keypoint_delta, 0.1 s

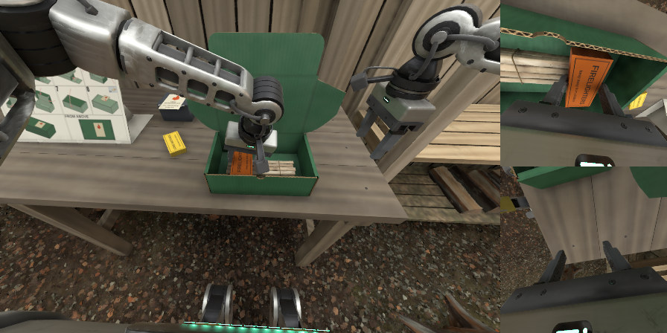R 287 262 310, 0 100 0, 2 0 100, 70. L -20 333 321, -21 94 26, -97 -22 2, 59. Base. Head 3 48. Camera 1211, 0 75 66, 100 0 0

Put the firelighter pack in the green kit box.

R500500500 L500499500487497500512503499 B500500500
